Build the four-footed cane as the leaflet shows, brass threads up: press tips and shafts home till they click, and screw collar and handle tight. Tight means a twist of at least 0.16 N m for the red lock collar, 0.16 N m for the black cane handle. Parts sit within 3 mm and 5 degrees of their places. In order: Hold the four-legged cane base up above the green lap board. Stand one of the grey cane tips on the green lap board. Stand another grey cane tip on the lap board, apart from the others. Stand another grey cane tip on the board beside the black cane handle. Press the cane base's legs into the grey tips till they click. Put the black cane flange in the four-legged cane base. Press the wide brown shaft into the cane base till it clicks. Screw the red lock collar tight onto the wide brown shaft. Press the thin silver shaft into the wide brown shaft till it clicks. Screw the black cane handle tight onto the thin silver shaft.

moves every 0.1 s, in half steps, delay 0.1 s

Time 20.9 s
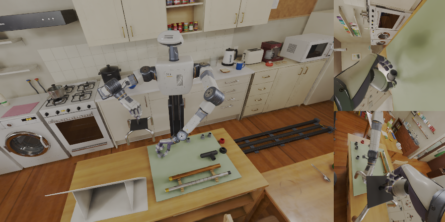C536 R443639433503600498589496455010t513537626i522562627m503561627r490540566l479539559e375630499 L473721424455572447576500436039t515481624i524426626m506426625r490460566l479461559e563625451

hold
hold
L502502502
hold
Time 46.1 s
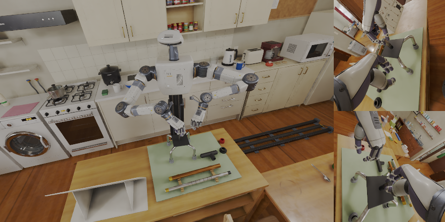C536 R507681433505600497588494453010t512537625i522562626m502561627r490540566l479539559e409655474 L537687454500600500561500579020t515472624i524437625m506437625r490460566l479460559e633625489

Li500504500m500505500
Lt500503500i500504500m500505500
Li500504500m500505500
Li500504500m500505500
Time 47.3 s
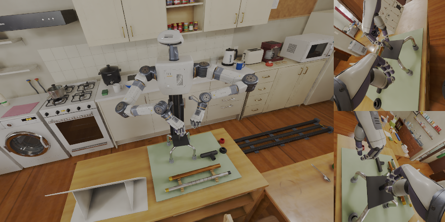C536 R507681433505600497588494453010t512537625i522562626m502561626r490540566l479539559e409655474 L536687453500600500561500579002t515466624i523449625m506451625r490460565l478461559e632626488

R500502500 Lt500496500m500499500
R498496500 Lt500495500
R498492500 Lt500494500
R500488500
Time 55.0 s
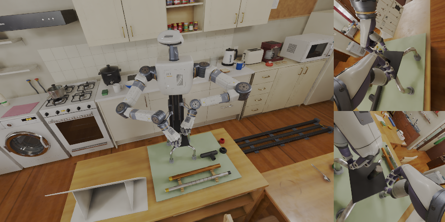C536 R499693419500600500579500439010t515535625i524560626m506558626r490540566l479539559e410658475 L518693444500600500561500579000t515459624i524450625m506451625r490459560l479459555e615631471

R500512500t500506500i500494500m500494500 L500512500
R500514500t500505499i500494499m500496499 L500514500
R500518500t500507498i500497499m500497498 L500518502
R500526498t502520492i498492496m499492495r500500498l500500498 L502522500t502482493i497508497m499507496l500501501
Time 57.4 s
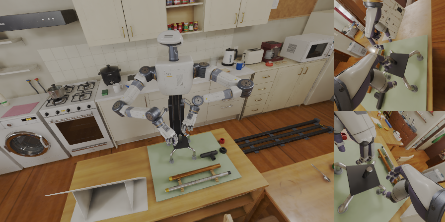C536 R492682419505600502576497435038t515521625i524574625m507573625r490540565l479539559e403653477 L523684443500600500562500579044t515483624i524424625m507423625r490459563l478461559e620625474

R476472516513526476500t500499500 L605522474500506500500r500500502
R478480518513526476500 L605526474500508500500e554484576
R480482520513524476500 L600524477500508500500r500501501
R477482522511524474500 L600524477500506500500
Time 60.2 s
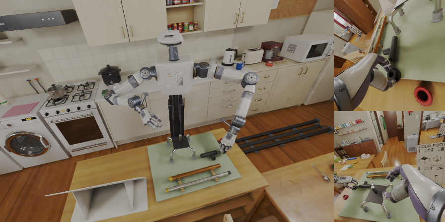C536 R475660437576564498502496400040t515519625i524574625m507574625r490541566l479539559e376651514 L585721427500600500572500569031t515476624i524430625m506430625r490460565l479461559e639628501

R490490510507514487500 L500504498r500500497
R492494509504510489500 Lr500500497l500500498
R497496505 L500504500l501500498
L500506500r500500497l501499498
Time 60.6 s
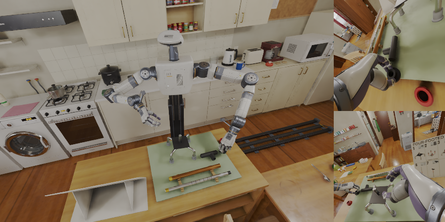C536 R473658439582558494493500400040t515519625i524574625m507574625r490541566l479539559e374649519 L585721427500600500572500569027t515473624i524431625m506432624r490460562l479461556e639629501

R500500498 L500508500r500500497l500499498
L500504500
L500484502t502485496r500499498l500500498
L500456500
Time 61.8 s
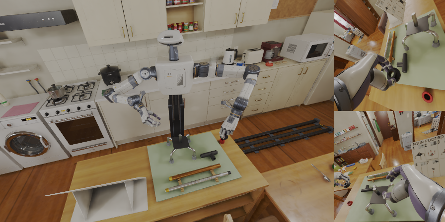C536 R474658439582558494493500400040t515519625i524574625m507574625r490541566l479539559e374649520 L580682427500600500572500569027t515473624i524431625m506432624r490457556l478458551e644618509

Re500500498 L407442504e483480452
L393460503
L387480504
L385492504
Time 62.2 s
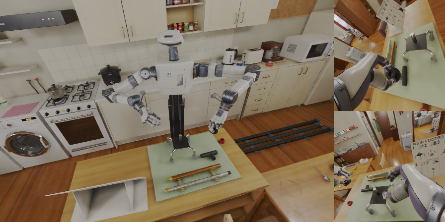C536 R474658439582558494493499400040t515519625i524574625m507574625r490541566l479539559e374649519 L560670428500600500572500569027t515473624i524431625m506432624r490457556l478458551e640614501

L385500506
L387500506e443492417
L385500506e433494415
L385500504500500500500e429494418
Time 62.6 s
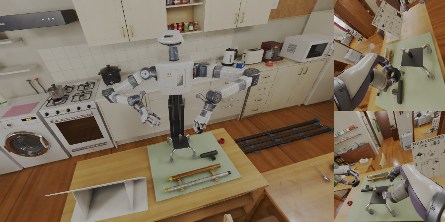C536 R474658439581558494493499400040t515519625i524574625m507574625r490541566l479539559e374649519 L536670430500600500572500569027t515473624i524431625m506432624r490457556l478458551e630613484

L389502504
L397502504
L418508504
L442518505
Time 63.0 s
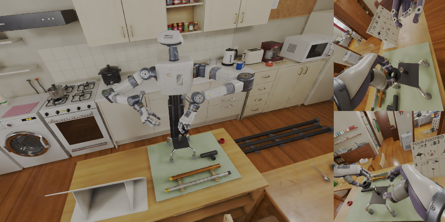C536 R473658439582558494493500400040t515519625i524574625m507574625r490541566l479539559e374649519 L514671431500600500573500569027t515473624i524431625m506432624r490457556l478458551e614613468

L471524504
L492526500
L500524498
L500522500
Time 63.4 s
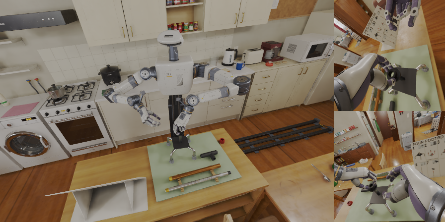C536 R474658439582558494493499400040t515519625i524574625m507574625r490541566l479539559e374649519 L508675431500600500572500569027t515473624i524431625m506432624r490457556l478458551e607616463

L500512500e500502500
Le500496500
hold
hold
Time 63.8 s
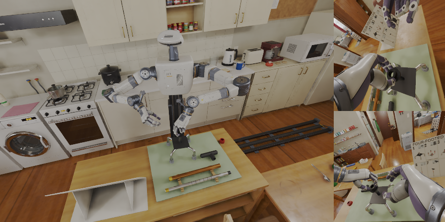C536 R473658439582558494493499400040t515519625i524574625m507574625r490541566l479539559e374649520 L508678431500600500572500569027t515473624i524431625m506432624r490457556l478458551e607617463

Lt503485496i498509498m500505499
hold
L502502500502500500500
L504504503504500503500
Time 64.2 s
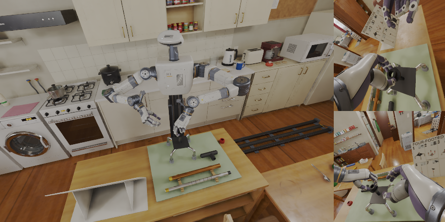C536 R474658439582558494493500400040t515519625i524574625m507574625r490541566l479539559e374649520 L508678431500600500572500569027t516473624i523431625m506432625r490457556l478458551e607617463

L505508503505500505500
L504514501
L502522500
L500528500
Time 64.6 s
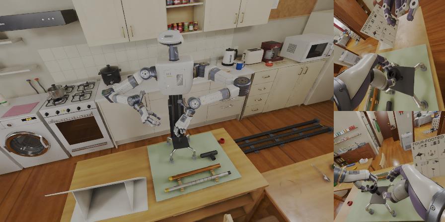C536 R474658439582558494493499400040t515519625i524574625m507574625r490541566l479539559e374649520 L509680432498600503572500569027t516473624i523431625m506432625r490457556l478458551e609618464

L498538500t500486496
L500548502
L500550502
L502548500e498526502
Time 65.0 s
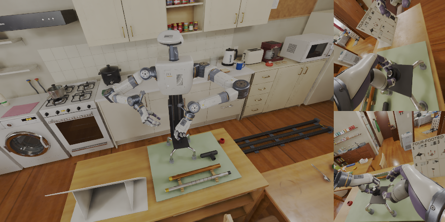C536 R473658439582558494493499400040t515519625i524574625m507574625r490541566l479539559e374649520 L509688432498600503572500569027t515473624i523431625m506432625r490457556l478458551e608623464

L500542500e494516499
L500532500e496512499
L500520500e500514502
Le500510502
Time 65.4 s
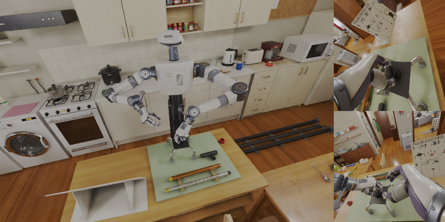C536 R473658439582558494493499400040t515519625i524574625m507574625r490541566l479539559e374649520 L509696432498600503572500569027t515473624i523431625m506432625r490457556l478458551e607627464

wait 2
L500502500
Lt501493498i500505499m500503499
L500500500t500499500i500500501m500500501
L500498500t500502500i500498500m500498500
Lt500504500i500496500m500496500
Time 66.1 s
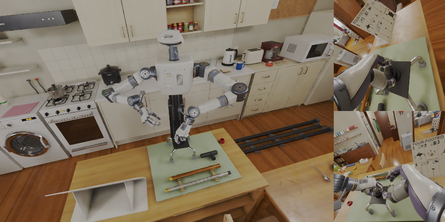C536 R473658439582558494493499400040t515519625i524574625m507574625r490541566l479539559e374649520 L509697432498600503572500569029t515474624i524430626m506431625r490457556l478458551e607628464

L500486500t500506500i500494499m500494499r500501502l500501501
L500464500t500506500m500494500r500503503l501503503
L500436500i500498500m500496500r500502506l500501504
L500416500r500501504l500501503e505446497
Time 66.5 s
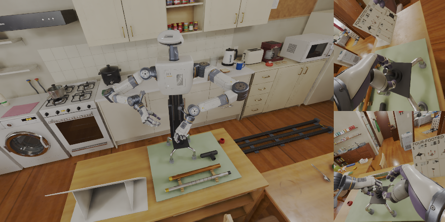C536 R474658439582558494493500400040t515519625i524574625m507574625r490541566l479539559e374649520 L509692432498600503572500569040t515480624i524425625m506425625r490459558l478460553e607627464

L504414489500492500500r500500503l500500506
L512430470500480500500r500500502
L518460453500470500500r500500502
L523498443500466498500r500500502
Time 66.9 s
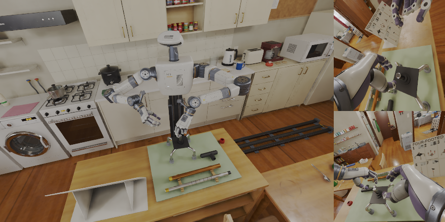C536 R473658439582558494493499400040t515519625i524574625m507574625r490541566l479539559e374649519 L510676428497600502566500575042t515482624i524425625m506424625r490460563l478461559e609617464

L524518440500464498500r500500502
L524526440500462498500r500500502e484512491
L524526440498462498500r500500502e484510491
L524526440498462498500e476510487
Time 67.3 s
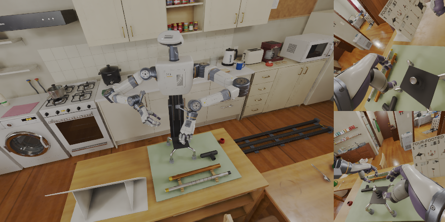C536 R474658439582558494493499400040t515519625i524574625m507574625r490541566l479539559e374649519 L515679415498600502544499590042t515482624i524425625m506424625r490460565l478460559e606618463

L524524440498462498500
L524524440498462498500
L522524439498462500500
L524524440498462498500
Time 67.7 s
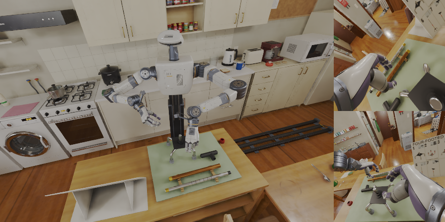C536 R474658439582558494493499400040t515519625i524574625m507574625r490541566l479539559e374649520 L520684402499600501517499599042t515482624i524425625m506424625r490460566l478460559e602621460

L524528442498462498500
L524534442498462498500e460514484
L521550445498464498500
L520572451498470498500
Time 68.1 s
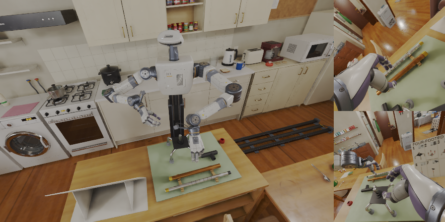C536 R474658439582558494493499400040t515519625i524574625m507574625r490541566l479539559e374649520 L525691390500600501490499599042t515482624i524425625m506424625r490460566l478460559e594625457

L515592466500478500500
L507596483
L501584496498498500500e475538501
L500566502
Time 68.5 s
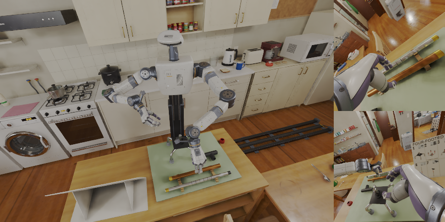C536 R474658439582558494493500400040t515519625i524574625m507574625r490541566l479539559e374649519 L528709384500600501477499597042t515482624i524425625m506424625r490460566l478460559e586635456

L500550502
L500540502
L500526500
L500512500
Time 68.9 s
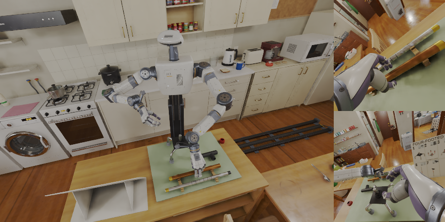C536 R473658439582558494493499400040t515519625i524574625m507574625r490541566l479539559e374649520 L528719384500600500477500597042t515482624i524425625m506424625r490460566l478460559e583640457

hold
hold
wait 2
Lt501495501i497508500m498507501
Lt501483501i499508501m497508502
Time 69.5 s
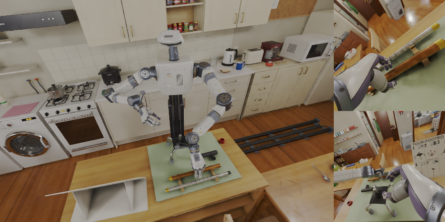C536 R473658439582558494493499400040t515519625i524574625m507574625r490541566l479539559e374649520 L527720384500600500477500597042t515482624i524425625m506424625r490460566l478460559e583641457

Lt503475497i499517496m498516494
Lt503472494i500517495m500516493
Lt505468489i499516495m501516493
Lt504466487i498516494m501515492
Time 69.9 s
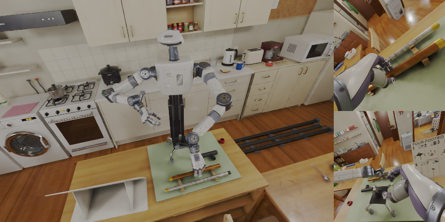C536 R473658439582558494493499400040t515519625i524574625m507574625r490541566l479539559e374649520 L528720384500600500477500597019t517470625i523435625m504435623r490460566l478460559e583641457

Lt503465486
Lt502464485m500515492
hold
hold
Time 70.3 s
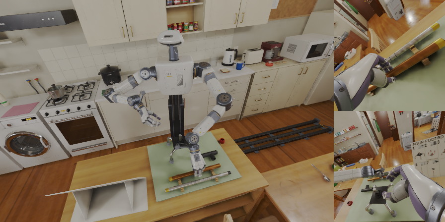C536 R473658439582558494493500400040t515519625i524574625m507574625r490541566l479539559e374649520 L528720384500600500477500597018t516469626i522436624m504436622r490460566l478460559e583641457

hold
hold
hold
L500498502
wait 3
L500476500
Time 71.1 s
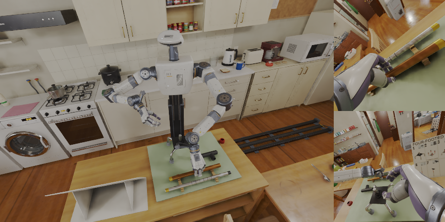C536 R474658439582558494493500400040t515519625i524574625m507574625r490541566l479539559e374649520 L528720384500600500477500597018t516469626i522436624m503436622r490460566l478460559e583641457

L500452500
L500432502499500504500
L499422504498500512500e538458502
L503416507493500523500
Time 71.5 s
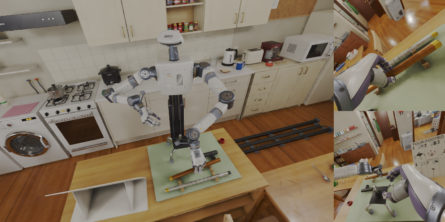C536 R473658439582557494493499400040t515519625i524574625m507574625r490541566l479539559e374649520 L527710385498600500477500597018t517469626i521435624m503437622r490460566l478460559e586637457

L502416511492502531500
L504420513491502537500
L502422513490502539500
L502424513490502539500e565484533
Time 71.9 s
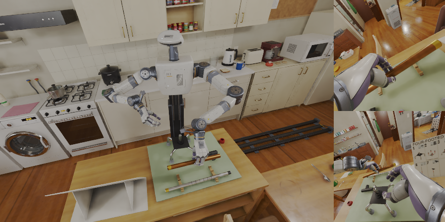C536 R474658439582557494493499400040t515519625i524574625m507574625r490541566l479539559e374649520 L527692386475597493478501598018t517469626i521435624m503437622r490460566l478460559e599631460

L500426512490504539500
L502424511490504539500
L502426513491502537500
L502426513490502539500
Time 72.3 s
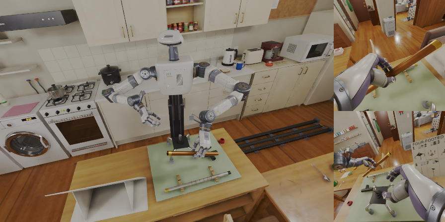C536 R473658439582557494493500400040t515519625i524574625m507574625r490541566l479539559e374649520 L526676389450586488480502598018t517469626i521435624m503437622r490460566l478460559e611629467

L500426512490504539500
L500426510490504539500e533498529
L500426512490502539500e531498529
L499430514491502537500
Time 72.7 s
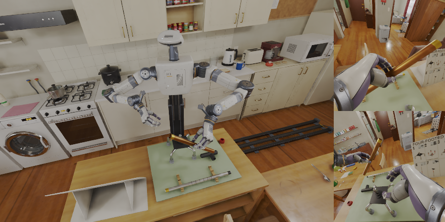C536 R474658439582558494493500400040t515519625i524574625m507574625r490541566l479539559e374649520 L525660391428568484481503598018t517469626i521435624m503437622r490460566l478460559e620629474

L496432520490502539500
L492436529490502539500
L488442540490502539500
L480450557490504539500
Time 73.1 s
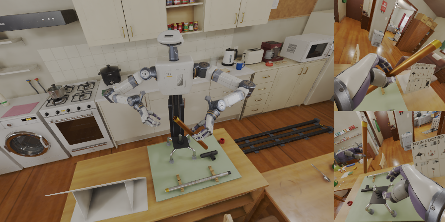C536 R474658439582558494493500400040t515519625i524574625m507574625r490541566l479539559e374649519 L524645396412544481481505598018t517469626i521435624m503437622r490460566l478460559e625632480

L471460572490504539500
L464468587491502537500
L460476598491502535500
L460482600491502533500e478598551
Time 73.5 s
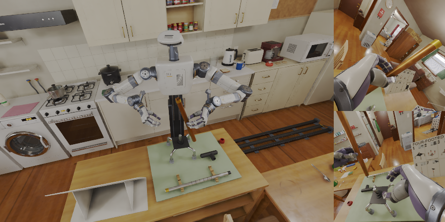C536 R474658439582558494493500400040t515519625i524574625m507574625r490541566l479539559e374649519 L517636412404518481481506598018t517469626i521435624m503437622r490460566l478460559e626646488

L463486595492502531500
L471498574493502525500
L477512555494502519500
L486520530
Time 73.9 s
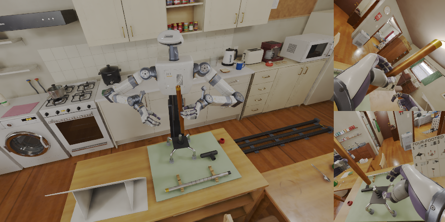C536 R473658439582558494493499400040t515519625i524574625m507574625r490541566l479539559e374649520 L511633429402498481481507598018t517469626i521435624m503437622r490460566l478460559e621665499

L496524511
L500524502
L500522500
L500512500
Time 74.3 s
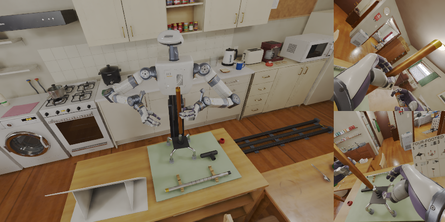C536 R474658439582558494493500400040t515519625i524574625m507574625r490541566l479539559e374649520 L510638432402495482481508598018t517469626i521435624m503437622r490460566l478460559e618673505

hold
hold
R505490495497498505500t500495500i500505500m500506500 L498508500500500502500
R510480490493496513500t500483500i500517500m500518500 L498514500
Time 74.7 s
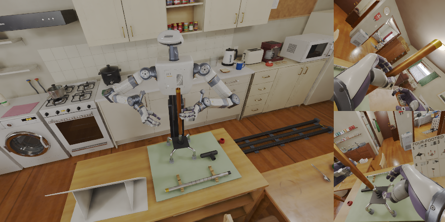C536 R474658439581558494493499400040t515519625i524574625m507574625r490541566l479539559e374649520 L510639432402495482481508598018t517469626i521435624m503437622r490460566l478460559e617673506

R517470485489494522500t500483500 L498518500502500502500
R522462480486492528500 L500516500502500502500
R525456476486490530500 L500516500
R525456476484490531500 L500514500
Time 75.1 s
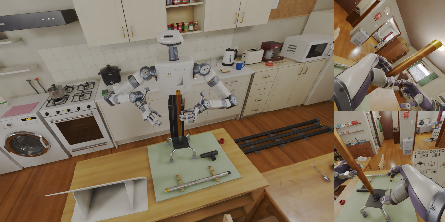C536 R477651435571570492499490400074t515503625i524591625m507591626r490541566l479539559e378650510 L509643432402493482481507598018t517469626i521435624m503437622r490460566l478460559e616676508

R527456477483488533500i500501500 L500514500
R527456479484488531500 L500516500
R527454479484490531500 L500524500
R525456478483490533500 L502532500
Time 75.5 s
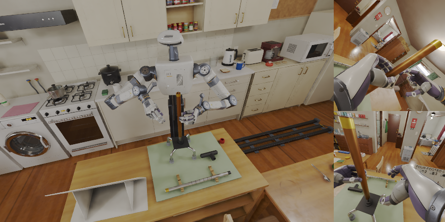C536 R482643430554583489510480403075t515502625i524592625m507592625r490541566l479539559e385648493 L509646432402493482481507598018t517469626i521435624m503437622r490460566l478460559e615678510

R527456479483490533500 L502536500e494512519
R527456479484490531500 L500536500e494512519
R527456479484490531500 L500528502e493510515
R525456476484488531500 L500520502e493508513
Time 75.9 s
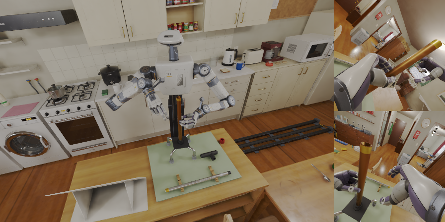C536 R486634425534592482523473407075t515502625i524592625m507592625r490541566l479539559e394641478 L509654432402493482481507598018t517469626i521435624m503437622r490460566l478460559e613681514

R524462480484490529500 Le497504505
R522466484487492526500
R517476487490494518500
R510482490493496513500 L500504498
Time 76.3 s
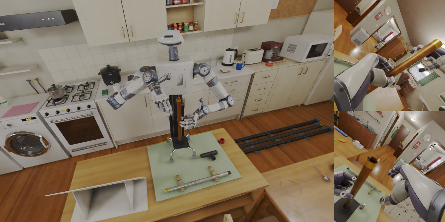C536 R490626421516595474535470411075t515502625i524592625m507592625r490541566l479539559e402632468 L509655432402493482481507598018t517469626i522435624m503436622r490460566l478460559e612682516

R503492495496498507500
hold
hold
hold
R523500509
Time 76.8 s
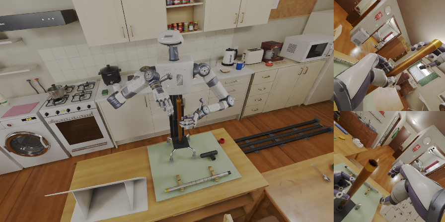C536 R491625420512595472538469413075t515502625i524592625m507592625r490541566l479539559e405629466 L509655432402493482481507598018t517469626i522435624m503437622r490460566l478460559e612682516

R545502519 L500504500
R564502527
R568504528
R562510527
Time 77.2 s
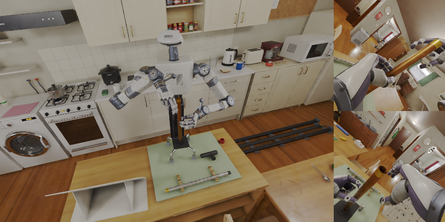C536 R499625423512595472538469413075t515502625i524592625m507592625r490541566l479539559e411628462 L509655432402493482481508598018t517469626i522435624m503437622r490460566l478460559e612682516

R551518522
R528526512
R509532504 L498506498
R500534498e491516506
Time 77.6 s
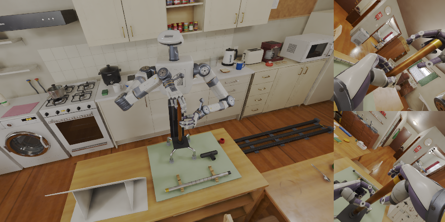C536 R509628428512595472538469413075t515502625i524592625m507592625r490541566l479539559e420629458 L510655432402493482481507598018t517469626i522435624m503437622r490460566l478460559e612682516

R498532498 L498508498
R499536496
R499544494 L499508496
R501546494
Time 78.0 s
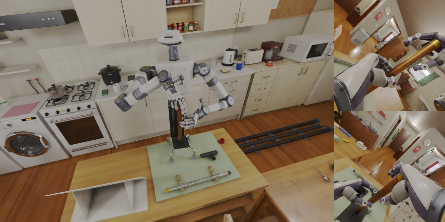C536 R509631428513595471537468413075t515502625i524592625m507592625r490541566l479539559e419631459 L510655432402493482481508598018t518468626i522435624m503436622r490460566l478460559e612682516

R501544494504498503500
hold
hold
R501524496t500505500i500494500m500494500 L501506496t501473490i499513496m501511495
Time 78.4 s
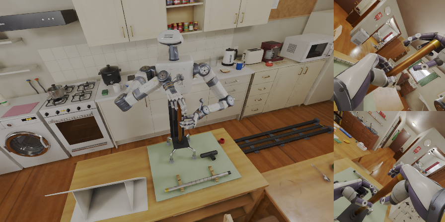C536 R509631428514594470538467413075t515502625i524592625m507592625r490541566l479539559e419631459 L509655432402493482481508598018t518468626i522434624m503436622r490460566l478460559e612682516

R498502498t500511500i500488500m500488500 L501504496t500491498i500504499m500504499
R487482495i500488500m500488500 L502502498t500501500i500499500m500499500
R471466492t500510500i500489500m500489500 L506502501t500503500i500497500m499497500
R440470484t500508500i500495500m500495500 L523502507t499504499i500495500m499495500
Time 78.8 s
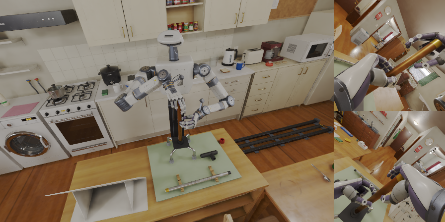C536 R509630428512595473538470413057t515510625i524582626m507582626r490541566l479539559e419630459 L510655432402493482481507598020t518470626i522434625m503436622r490460566l478460559e612682516

R417486475501502496500t500503500i500496500m500496500 L545502511500500498500t498519498i500483501m500482502
R417502475505502487500t500503500 L565506513502500488500t497517498i501487501m502485503
R436506483509502475500i500498500m500498500e429530551 L573512514504502478500t498512499i501493500m503491502
R460508494511502467500t501510498i499494499m500495498r500500498l500500499e444534548 L569514514506502471500t499502500i501501500m503500501
